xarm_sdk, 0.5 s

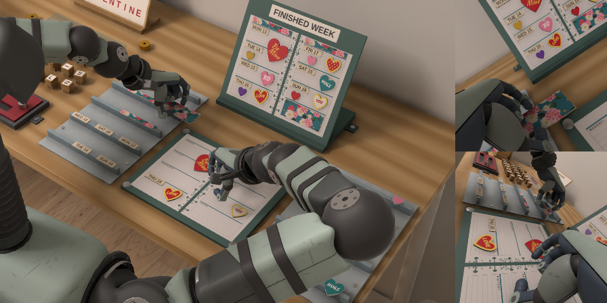R 448 -94 32, -20 33 -92, 74 67 9, 21, tips 13 16 90, 13 63 92, 6 36 62, -8 34 55. L 599 72 32, -5 -37 -93, -99 13 0, 19, tips 13 -16 91, 14 -59 92, 5 -36 57, -8 -35 51. Base. Camera -338 -545 1011, 63 34 -70, 47 -88 0
right.set_servo_cartesian([447.8, -94.0, 31.9, 174.7, -22.1, 134.3])
right.set_gripper_position(221)
right.move_thumb(13.4, 16.1, 90.5)
right.move_index(13.5, 62.9, 91.8)
right.move_middle(5.5, 36.4, 62.1)
right.move_ring(-8.3, 33.8, 55.2)
left.set_servo_cartesian([599.3, 72.0, 32.0, -179.7, -22.0, -97.7])
left.set_gripper_position(200)
left.move_thumb(13.4, -15.9, 91.1)
left.move_index(14.0, -58.5, 91.7)
left.move_middle(5.4, -36.4, 57.4)
left.move_ring(-8.3, -34.8, 51.5)
base.move(0.0, 0.0, 0.0)

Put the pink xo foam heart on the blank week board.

right.set_servo_cartesian([471.5, -208.0, 31.5, 176.9, -22.3, 130.0])
right.set_gripper_position(223)
right.move_thumb(13.6, 15.8, 89.8)
right.move_index(13.2, 63.2, 91.7)
right.move_middle(5.5, 36.5, 61.3)
right.move_ring(-8.3, 33.9, 54.6)
left.set_servo_cartesian([525.5, -2.4, 33.1, -179.8, -22.0, -97.8])
left.set_gripper_position(169)
left.move_thumb(13.4, -16.5, 89.7)
left.move_index(14.3, -55.7, 90.8)
left.move_middle(5.4, -36.4, 57.3)
left.move_ring(-8.3, -34.3, 51.8)
base.move(0.2, 0.2, 0.0)
